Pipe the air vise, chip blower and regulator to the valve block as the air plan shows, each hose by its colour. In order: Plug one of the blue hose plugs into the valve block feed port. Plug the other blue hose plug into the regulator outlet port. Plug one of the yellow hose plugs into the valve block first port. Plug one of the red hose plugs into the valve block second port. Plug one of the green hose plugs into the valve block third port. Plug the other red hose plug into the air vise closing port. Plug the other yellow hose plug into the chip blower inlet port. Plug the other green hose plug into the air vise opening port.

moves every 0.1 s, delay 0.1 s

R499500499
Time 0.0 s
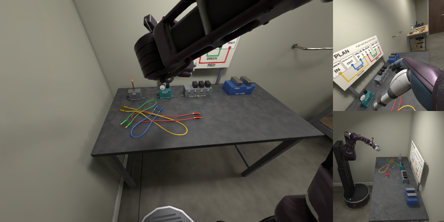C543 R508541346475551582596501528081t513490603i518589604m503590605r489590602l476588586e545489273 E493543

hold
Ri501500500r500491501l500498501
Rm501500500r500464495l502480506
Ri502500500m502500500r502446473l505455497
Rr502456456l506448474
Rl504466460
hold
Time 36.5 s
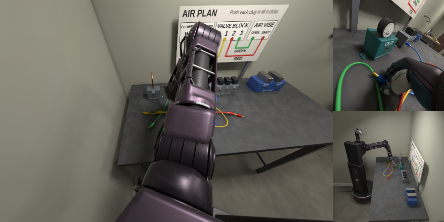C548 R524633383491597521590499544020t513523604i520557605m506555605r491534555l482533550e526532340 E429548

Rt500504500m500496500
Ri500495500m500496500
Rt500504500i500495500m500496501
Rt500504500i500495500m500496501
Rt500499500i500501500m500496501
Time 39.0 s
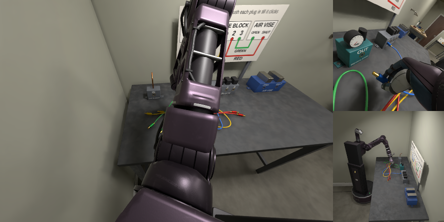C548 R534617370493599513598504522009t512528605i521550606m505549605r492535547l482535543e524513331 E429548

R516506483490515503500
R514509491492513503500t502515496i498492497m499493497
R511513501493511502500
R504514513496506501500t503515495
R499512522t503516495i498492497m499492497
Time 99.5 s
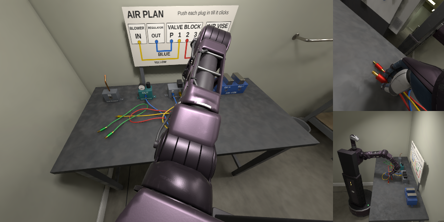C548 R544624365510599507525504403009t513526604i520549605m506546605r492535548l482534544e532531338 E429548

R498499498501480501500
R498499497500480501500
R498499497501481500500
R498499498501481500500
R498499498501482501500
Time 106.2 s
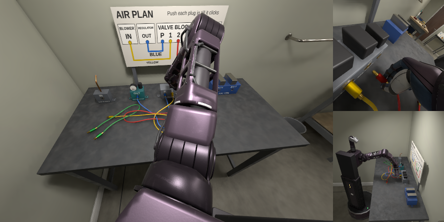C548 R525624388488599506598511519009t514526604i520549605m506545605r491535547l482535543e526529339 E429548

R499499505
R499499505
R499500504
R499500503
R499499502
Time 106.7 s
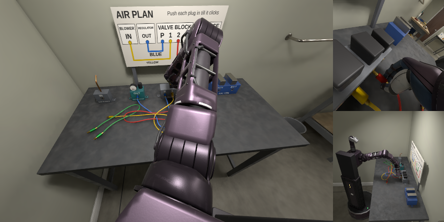C548 R525624391488599506598511519009t514526604i520549605m506545605r491535547l482535543e526530340 E429548

hold
hold
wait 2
R499500501t501521493i498489497m498490495r500501499
R499499503t501522492i498489496
R498499505
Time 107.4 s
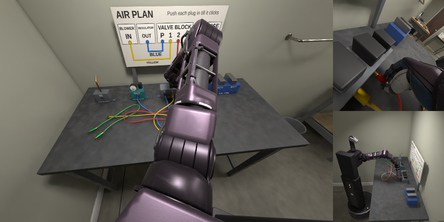C548 R525624392488599506597511519009t514526605i520549605m506545605r491536547l482535543e526531340 E429548

R498499506i498488496
R498500506
R497500507
Rt502523491m500489494
hold
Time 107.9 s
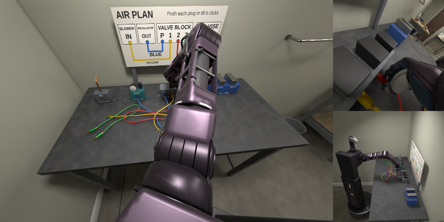C548 R524624395488599506598511519009t513526605i520549606m505545606r491536547l482535543e526533341 E429548

hold
hold
R496499506t502528488i497486494m496487493
R495499508t504539480i496480491m496482489
R495499510t504540478i495479490m496481488
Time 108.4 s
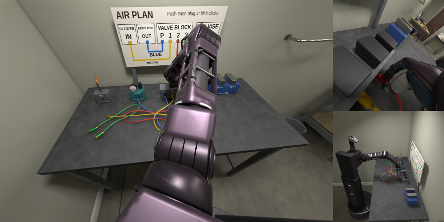C548 R524624395488599506598511519008t514526605i520549606m507544605r491536547l482535543e526534342 E429548

R495499511t505541477m497481488
R495500512i497478489m498480487
R495499512
hold
R495500509
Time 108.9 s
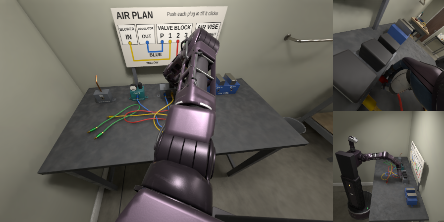C548 R524624397488599505598511519006t513527605i519549606m505542605r491536547l482535543e526536343 E429548

hold
hold
hold
R497499505t505538480i496479490m499482489
R500499502t505535482i497480491m499484490
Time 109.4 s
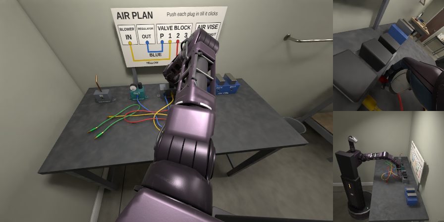C548 R523624397488599505598510519007t513527605i519549606m505543605r491536547l482535543e526536343 E429548

R500499499t504533484i497481492m499485491
R500499496t504533485i496482492
R499499495t503531486i499482493m499486492
R500500494t503530487i502483493
Rt501522491i500489495m499493495r500500501l500500501
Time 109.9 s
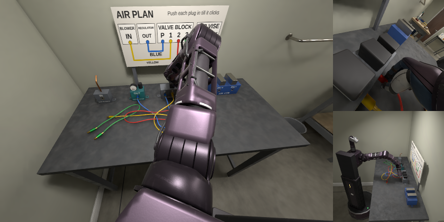C548 R524624395488599507597511519007t514526605i520549606m505543606r491536547l482535543e526532340 E429548

R499500495t499506497i498501498m500507498r500498505l500499503
R499499495t498494499i499509499m500516499r500499505l500499504
R500497493t497491500i500510500m501516500r500498507
R501489491501500500500t497490501i500510500
R501482487503500500500t499495500i499505500m500505500l500500501
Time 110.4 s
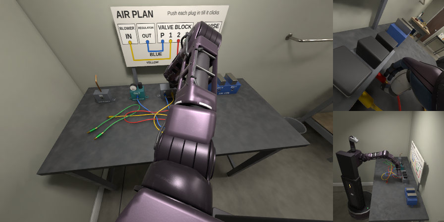C548 R524624393488599507598511519025t513521604i520558605m505558605r492534553l482534547e526530340 E429548

R501481483509502501500t500499500i500501500m500501500l500500501
R501484480514503502500i500499500l500500501
R501487477518503503500m500499500l500500501
R501489477519503503500l500500501
R501491478518503504500
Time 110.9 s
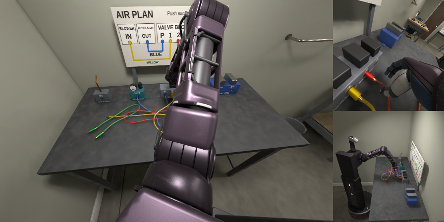C548 R525615385485595528598510519030t512518604i520561605m505560605r492534555l481534548e522515333 E429548

R501491480516503503500
R501493484513503503500l501500501
R500495488510502502500l501499501
R499497494506501501500
hold
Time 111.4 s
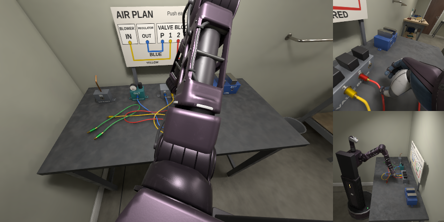C548 R525612378482585550598510517029t512518604i520560605m505560605r492534555l482533550e526512330 E429548

hold
hold
hold
B499500503
B495500510
B488499522
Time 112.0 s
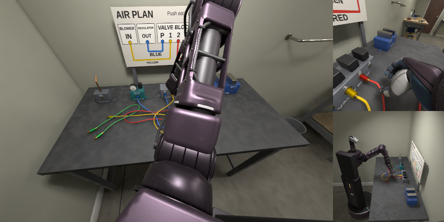C548 R525612378483584551598510517029t512518604i520560605m505560605r492533555l482533550e526513330 E429548

B482498534
B477498545
B472498555
B467497565
B464496571
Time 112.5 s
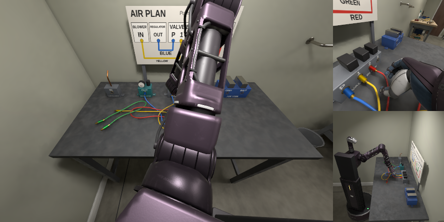C548 R526612378483585551598510517029t512518604i520560605m505560605r492533555l482533550e525513330 E429548

B461495576
B459495579
B458495582
B459495582
B459495581
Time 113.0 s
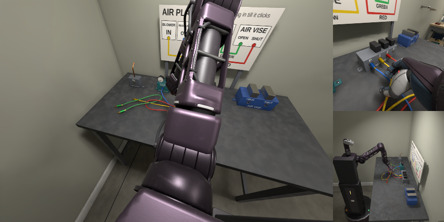C548 R525612378483584551598510517029t512518604i520560605m505560605r492533555l482533550e525513330 E429548

B461495577
B464496570
B468497562
B472497555
B478498544
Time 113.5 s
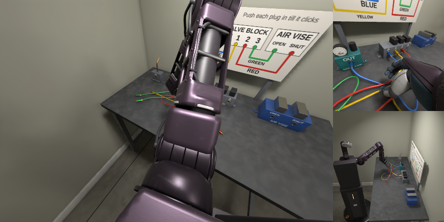C548 R525612378483584551598510517029t512518604i520560605m505560605r492533555l482533550e525513330 E429548

B484499532
B490499520
B495499509
hold
hold
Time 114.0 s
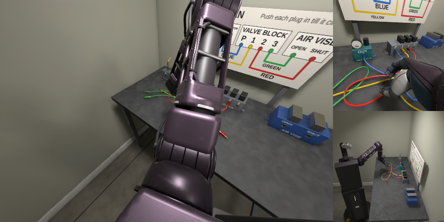C548 R525612378483584551598510517029t512518604i520560605m505560605r492533555l482533550e526513330 E429548

hold
hold
R498501500499499500500
R494503502497496500500
R489506505495492500500e503506503
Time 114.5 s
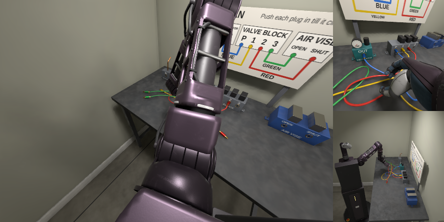C548 R524612378481586548597510520029t512518604i520560605m505560605r492533555l482533550e526513331 E429548

R483510508493487500500e506509505
R478512511491482500500e506512506
R472513512490477500500e506514507
R467514514490473500500e507516508
R463513516491470501500e507518509
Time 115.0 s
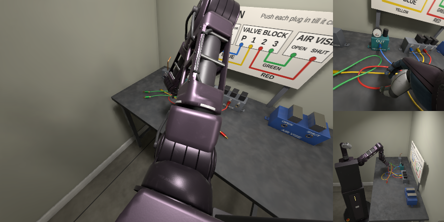C548 R512619383469591526586515548029t512518604i520560605m505560605r492533555l482533550e528519334 E429548

R461510518493467501500e507520509
R459507519495464501500e506521508
R459504519499463501500e505522508
R460501519502463502500e505522508
R464498519505465501500e504521507
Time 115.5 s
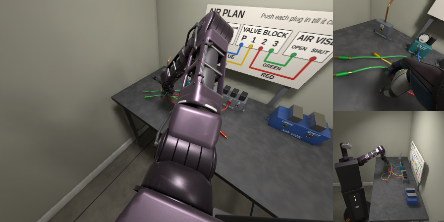C548 R492622392461592498543520588029t512518604i520560605m505560605r492533555l482533550e531529338 E429548

R467495519508468501500e503521507
R471494518510471501500e502520506
R476493516510475501500e502518505
R481494513510480501500
R485494510509485500500
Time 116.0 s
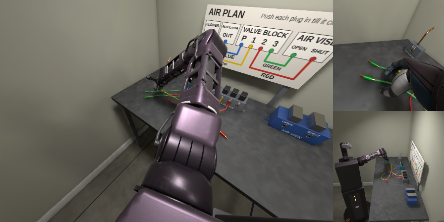C548 R479620401463593493497506600029t512518604i520560605m505560605r492533555l482533550e532538340 E429548

R490495507507490500500
R494497504504494500500e501506501
hold
hold
R500500499501500500500
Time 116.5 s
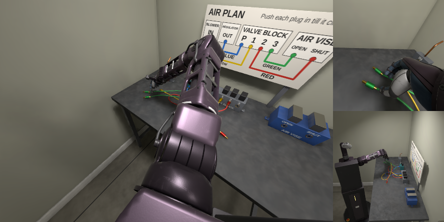C548 R476619403464593495487500599029t512518604i520560605m505560605r492533555l482533550e532540341 E429548

hold
hold
R499504497
R499512497
R499513497
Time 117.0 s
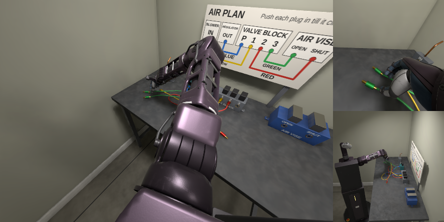C548 R476621403464593496487499599029t512518604i520560605m505560605r492533555l482533550e533542341 E429548

R499507498
hold
hold
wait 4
R501500498
hold
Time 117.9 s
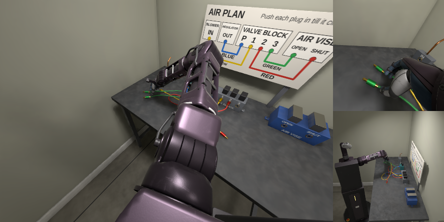C548 R476623403464593496487499599029t512518604i520560605m505560605r492533555l482533550e533543341 E429548

hold
hold
R496503498500500497500
R492506497501500494500
R488510497502500491500
